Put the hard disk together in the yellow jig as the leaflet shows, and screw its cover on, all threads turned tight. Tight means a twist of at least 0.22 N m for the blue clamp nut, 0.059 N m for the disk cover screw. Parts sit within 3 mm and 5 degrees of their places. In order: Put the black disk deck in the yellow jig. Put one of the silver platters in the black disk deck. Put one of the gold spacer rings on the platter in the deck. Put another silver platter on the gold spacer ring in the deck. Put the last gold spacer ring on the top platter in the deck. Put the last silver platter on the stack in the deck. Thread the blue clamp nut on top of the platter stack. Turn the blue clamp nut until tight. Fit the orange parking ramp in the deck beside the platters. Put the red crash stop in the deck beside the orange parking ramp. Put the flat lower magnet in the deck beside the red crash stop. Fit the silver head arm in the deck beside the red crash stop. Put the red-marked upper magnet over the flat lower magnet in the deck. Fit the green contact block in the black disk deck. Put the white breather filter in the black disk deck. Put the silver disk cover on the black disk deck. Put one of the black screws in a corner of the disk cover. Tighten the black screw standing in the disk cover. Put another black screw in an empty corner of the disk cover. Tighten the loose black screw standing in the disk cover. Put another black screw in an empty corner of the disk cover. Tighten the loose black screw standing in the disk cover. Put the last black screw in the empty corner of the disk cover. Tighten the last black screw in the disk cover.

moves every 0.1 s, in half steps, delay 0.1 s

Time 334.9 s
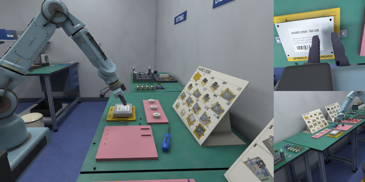C517 R487574455544590501506499400022e415466435

R519502487526560516500
R521506487524560515500
R521506487521560516500e532512482
R518508488519562517500
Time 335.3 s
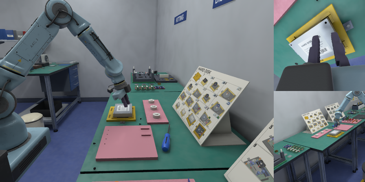C517 R491575452535594502466514407022e422467430

R519508487519564517500
R520508489518564514500
R521508487515562515500
R519508487512564516500
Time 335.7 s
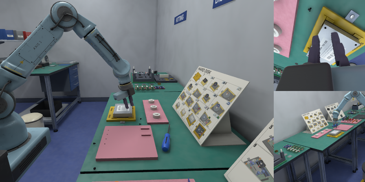C517 R496577450523597501421519441022e427470429

R521508487511566516500
R519508487509566515500
R519508487509564515500
R521510487507564514500e525526507
